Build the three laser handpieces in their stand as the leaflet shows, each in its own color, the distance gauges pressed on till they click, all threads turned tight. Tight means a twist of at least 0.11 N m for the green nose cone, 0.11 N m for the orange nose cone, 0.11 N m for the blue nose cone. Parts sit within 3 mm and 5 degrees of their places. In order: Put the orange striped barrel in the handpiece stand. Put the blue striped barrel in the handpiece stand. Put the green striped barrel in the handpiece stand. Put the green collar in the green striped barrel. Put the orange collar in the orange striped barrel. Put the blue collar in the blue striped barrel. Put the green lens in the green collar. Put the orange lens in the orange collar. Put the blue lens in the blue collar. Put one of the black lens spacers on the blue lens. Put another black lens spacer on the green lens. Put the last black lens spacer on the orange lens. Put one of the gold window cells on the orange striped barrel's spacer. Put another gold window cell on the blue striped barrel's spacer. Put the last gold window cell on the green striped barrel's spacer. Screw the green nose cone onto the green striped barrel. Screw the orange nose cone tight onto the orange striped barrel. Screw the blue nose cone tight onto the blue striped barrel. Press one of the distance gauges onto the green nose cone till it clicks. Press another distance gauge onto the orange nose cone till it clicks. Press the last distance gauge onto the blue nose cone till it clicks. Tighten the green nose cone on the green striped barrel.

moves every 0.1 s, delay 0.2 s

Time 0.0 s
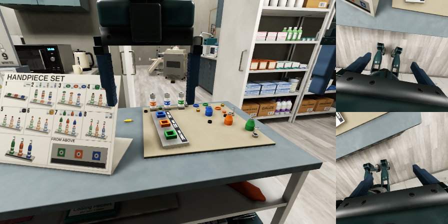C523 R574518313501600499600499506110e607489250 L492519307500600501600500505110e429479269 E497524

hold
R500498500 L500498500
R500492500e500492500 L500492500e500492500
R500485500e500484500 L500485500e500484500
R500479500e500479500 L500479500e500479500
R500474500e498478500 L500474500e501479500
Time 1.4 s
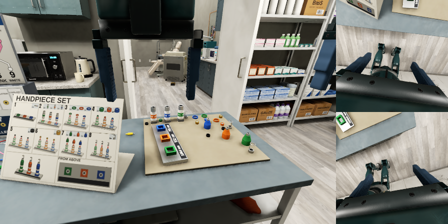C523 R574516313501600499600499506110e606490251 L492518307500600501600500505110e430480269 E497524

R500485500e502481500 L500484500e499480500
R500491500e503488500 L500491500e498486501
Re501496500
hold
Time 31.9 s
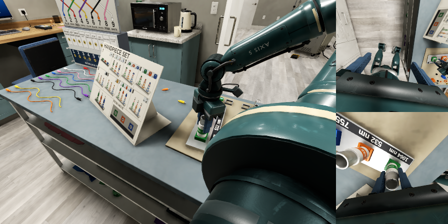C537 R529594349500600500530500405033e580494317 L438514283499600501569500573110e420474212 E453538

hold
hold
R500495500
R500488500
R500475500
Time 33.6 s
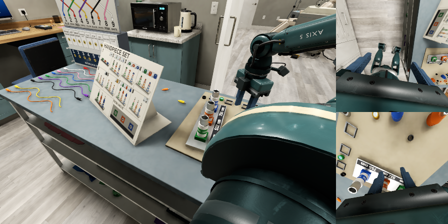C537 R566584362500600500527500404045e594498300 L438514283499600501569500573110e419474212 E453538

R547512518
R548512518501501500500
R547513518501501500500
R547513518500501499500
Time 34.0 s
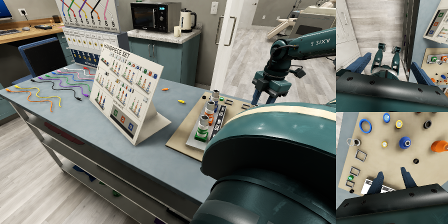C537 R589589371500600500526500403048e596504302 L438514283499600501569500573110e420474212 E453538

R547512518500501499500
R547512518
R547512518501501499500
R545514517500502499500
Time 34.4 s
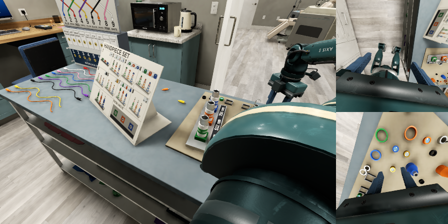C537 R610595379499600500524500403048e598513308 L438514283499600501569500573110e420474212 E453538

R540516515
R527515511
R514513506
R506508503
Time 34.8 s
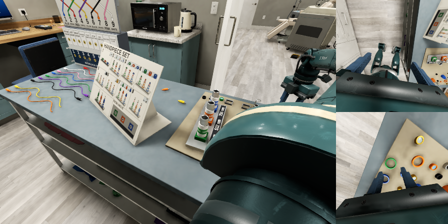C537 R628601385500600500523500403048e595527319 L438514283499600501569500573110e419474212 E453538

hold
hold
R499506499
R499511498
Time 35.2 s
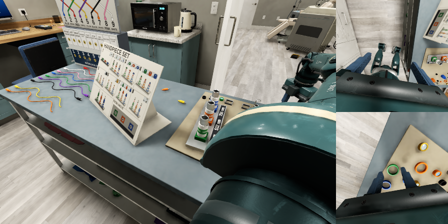C537 R630604386500600500523500403048e593532324 L438514283499600501569500573110e420474212 E453538

R499513498
R499511499
R499506500
hold
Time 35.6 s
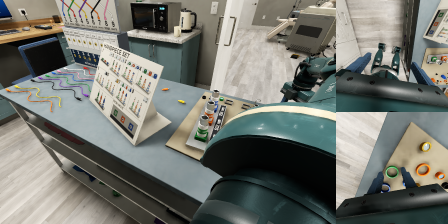C537 R630608386500600500522500403048e593533324 L438514283499600501569500573110e420474212 E453538

R500500500
R500500500500500500481
hold
hold
hold
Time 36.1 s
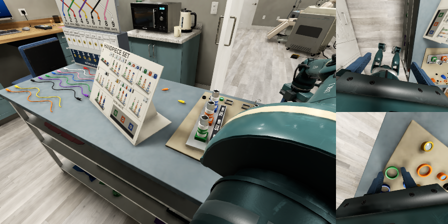C537 R630609386500600500523500403046e593533324 L438514283499600501569500573110e420474212 E453538

hold
R499494499
R496488498
R485481494
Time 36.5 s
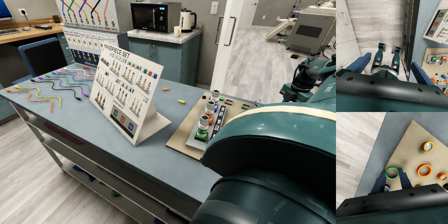C537 R630609386500600500523500403035e593533324 L438514283499600501569500573110e420474212 E453538

R472477490500499500500
R462478486
R456482483500499501500
R454485483500498501500
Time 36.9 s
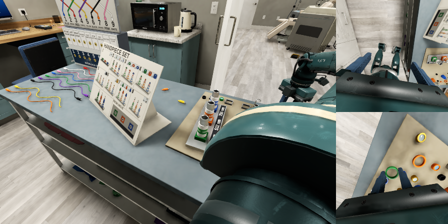C537 R623602383501600500523500403035e596524317 L438514283499600501569500573110e420474212 E453538

R454487483e502478480
R453488482
R452487482500499501500
R453487482
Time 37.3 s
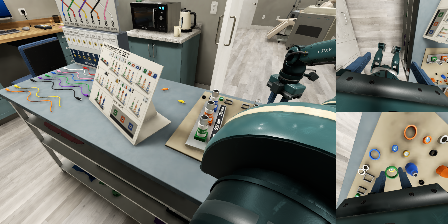C537 R606595377501600501525500403035e598511307 L438514283499600501569500573110e420474212 E453538

R454488483499499501500
R454488483499499501500
R454488483499499501500
R453487482500499501500
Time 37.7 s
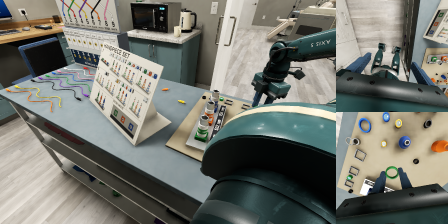C537 R583589368501600501527500404035e596502301 L438514283499600501569500573110e420474212 E453538

R453487482500499501500
R453487482499498501500
R454488483
R454488483
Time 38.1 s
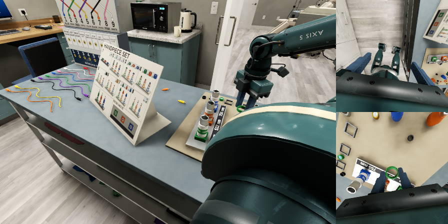C537 R565584362501600501528501404035e593496299 L438514283499600501569500573110e420474212 E453538

R453488483500499501500
R456489483
R460491485500499501500
R471494489
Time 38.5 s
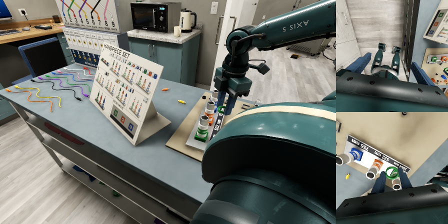C537 R543578353501600500530500405035e589493302 L438514283499600501569500573110e420474212 E453538

R482498493
R491500497
hold
hold
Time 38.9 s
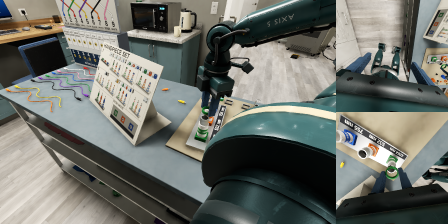C537 R530575348500600501531500405035e586492306 L438514283499600501569500573110e420474212 E453538

hold
R501507502
R501514503
R501517503
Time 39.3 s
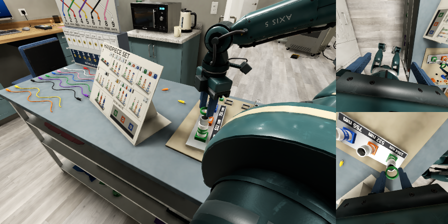C537 R529576348500600501531501405035e586492307 L438514283499600501569500573110e420474212 E453538

R501517501
R500515500
R500514500
R500512500
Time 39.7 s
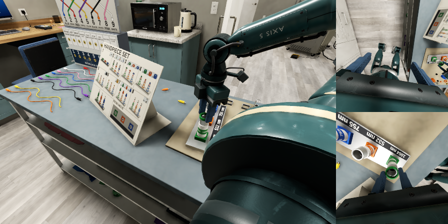C537 R529583349500600500531500405035e585494310 L438514283499600501569500573110e419474212 E453538

R500510500
R500506500
hold
hold
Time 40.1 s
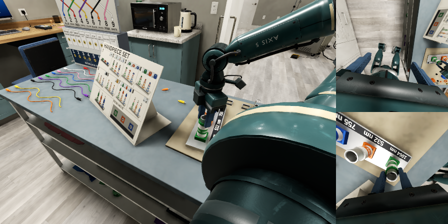C537 R529588349500600500531500405035e584496313 L438514283499600501569500573110e419474212 E453538

R500500500500500500510
hold
hold
hold
R500499500
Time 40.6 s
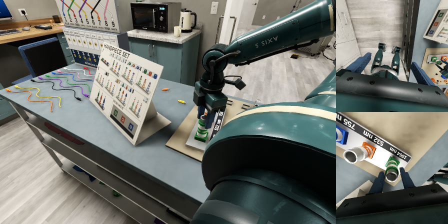C537 R529588349500600500531500405045e584496313 L438514283499600501569500573110e419474212 E453538

R500493500
R501486500
R508478501
R517475503
R531487505
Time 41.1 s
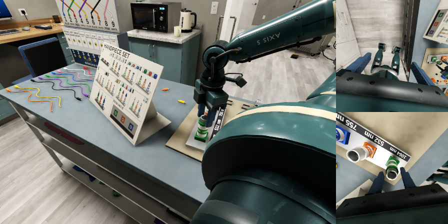C537 R529585349500600500531500405045e585495311 L438514283499600501569500573110e420474212 E453538

R544501508e511498477
R551509509e510500479
R551511508500500499500e510503482
R550512508
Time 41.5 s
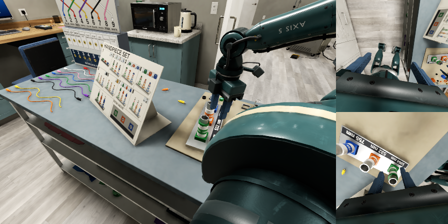C537 R540579350499600500531501405045e590493301 L438514283499600501569500573110e420474212 E453538

R551512509
R551512509
R551512508500500499503
R550512508
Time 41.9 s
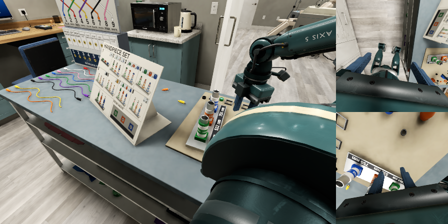C537 R564584355499600500531500405045e594496294 L438514283499600501569500573110e419474212 E453538

R550512508
R551512508
R550512508
R550511509
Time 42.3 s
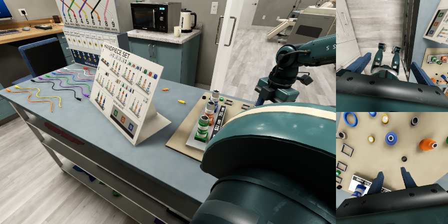C537 R587590358499600500531500405048e598501292 L438514283499600501569500573110e419474212 E453538

R550511509
R551512508
R549512508
R545513508
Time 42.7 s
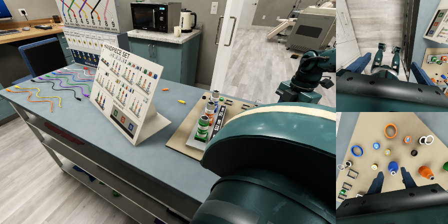C537 R609595362499600500531500405048e601508294 L438514283499600501569500573110e419474212 E453538

R541515507
R527514505
R513512503
R504507501
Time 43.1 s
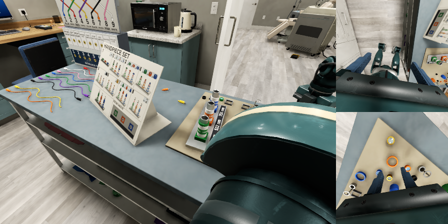C537 R629601365499600500531500405048e603518300 L438514283499600501569500573110e419474212 E453538

hold
hold
hold
R499506499
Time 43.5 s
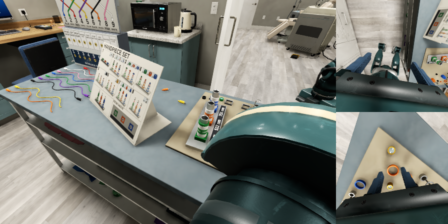C537 R632604365500600500531500405048e603521302 L438514283499600501569500573110e419474212 E453538

R498511498
R498512498
R499510499
R499506500
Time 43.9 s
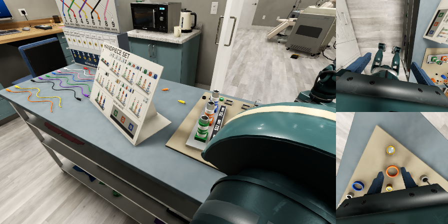C537 R632607365500600500531500405048e603521302 L438514283499600501569500573110e419474212 E453538

hold
R500500500
R500500500500500500482
hold
hold
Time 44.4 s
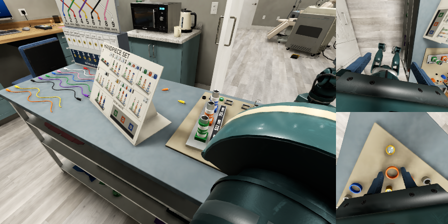C537 R631609365500600500531500405048e604522303 L438514283499600501569500573110e419474212 E453538

hold
hold
R500500500500500500495
R500497500
R499491500
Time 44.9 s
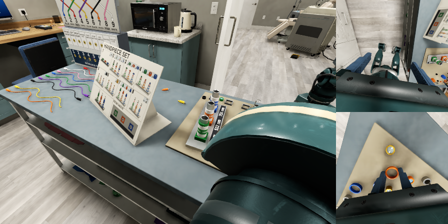C537 R631609365500600500531500405035e604522303 L438514283499600501569500573110e419474212 E453538

R493482500500503500500
R483473500500506500500
R472470501500508500500
R461473502500510500500
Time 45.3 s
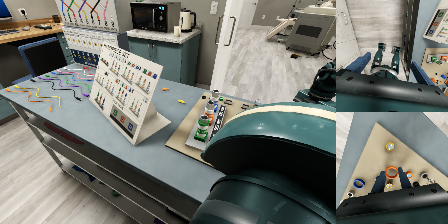C537 R629604365500600500528500404035e603520302 L438514283499600501569500573110e419474212 E453538

R455479503500510501500e494480494
R452483503500510501500e493483496
R451486502500510501500e492483499
R450486502500510501500e491484502
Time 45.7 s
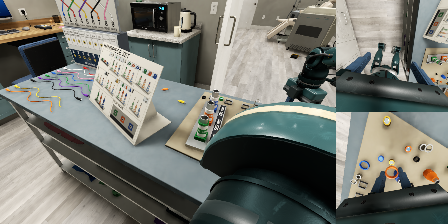C537 R612593366500600501514501401035e601509298 L438514283499600501569500573110e420474212 E453538

R450486503500510501500
R450486503500510501500
R451486503500510501500
R451486502500510501500
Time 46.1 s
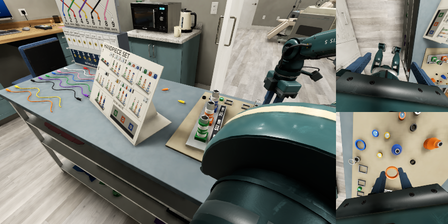C537 R590587367500600500499500400035e597502298 L438514283499600501569500573110e420474212 E453538

R450486502500510501500
R451486502500510500500
R451486502499510500500
R450487502499510501500
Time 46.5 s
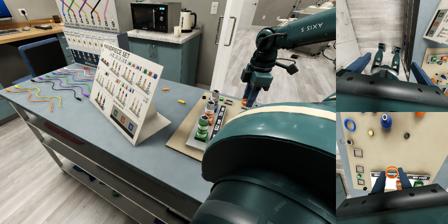C537 R569580368500600501484501401035e591496302 L438514283499600501569500573110e420474212 E453538

R451489503500509501500
R455491502500509501500
R463496502500507501500
R477502501500504501500
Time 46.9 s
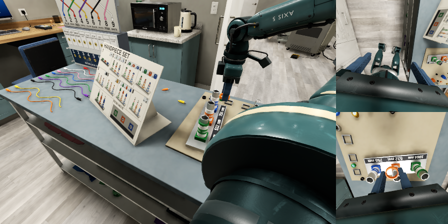C537 R547575369501600500470500405035e585493309 L438514283499600501569500573110e420474212 E453538

R489505501
hold
hold
hold
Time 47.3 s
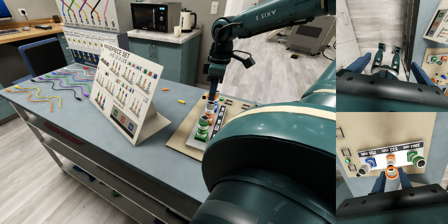C537 R538575370500600499464499407035e580492314 L438514283499600501569500573110e420474212 E453538

R502507502
R503514503
R502516502
R501516501
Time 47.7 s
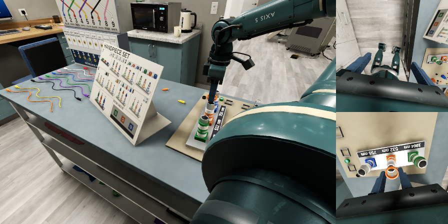C537 R539576370500600500465500407035e581493315 L438514283499600501569500573110e420474212 E453538

R501515500501500500500
R500514500
R500513500
R500511500
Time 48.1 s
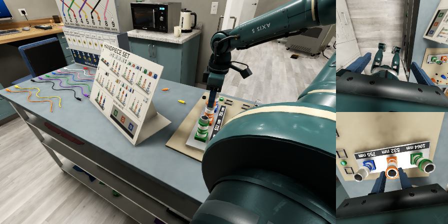C537 R539584370500600500464500407035e581495317 L438514283499600501569500573110e420474212 E453538

R500506500
hold
hold
hold
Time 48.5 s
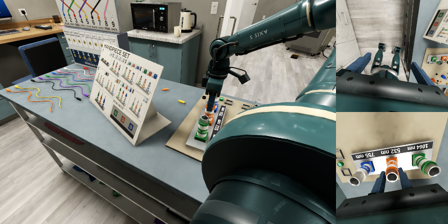C537 R539588370500600500464500407035e581497319 L438514283499600501569500573110e420474212 E453538

R500501500500500500511
hold
R500500500
hold
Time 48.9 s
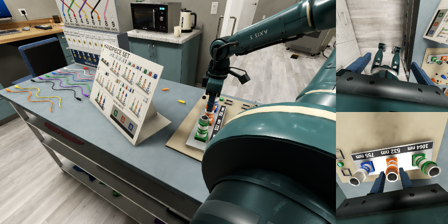C537 R539588370500600500464500407043e581497319 L438514283499600501569500573110e420474212 E453538

R500496500
R500489500
R504480501
R510472503
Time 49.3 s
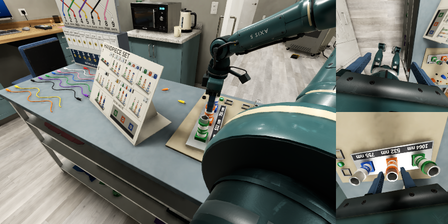C537 R539587370500600500465500407045e581497318 L438514283499600501569500573110e420474212 E453538

R522476506500501500500
R538489511
R548503514499502499500
R549512515
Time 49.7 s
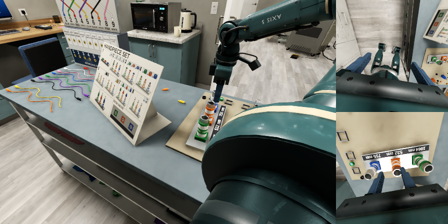C537 R547577372500600501464500407045e583494313 L438514283499600501569500573110e420474212 E453538

R549515514500501499500
R548516514500501500500
R549517514500502500503
R549517514
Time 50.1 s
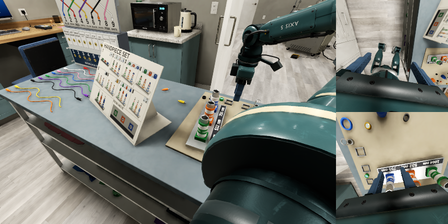C537 R565581378500600500462500407045e587498312 L438514283499600501569500573110e420474212 E453538

R549516514501502499500
R547516514
R547517514500501499500
R547518514500502499500
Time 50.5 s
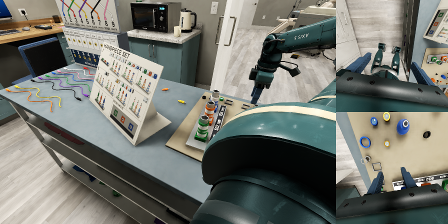C537 R589589385499600500459500409048e591506314 L438514283499600501569500573110e419474212 E453538

R545520513
R541523512
R530522509500501499500
R516519505
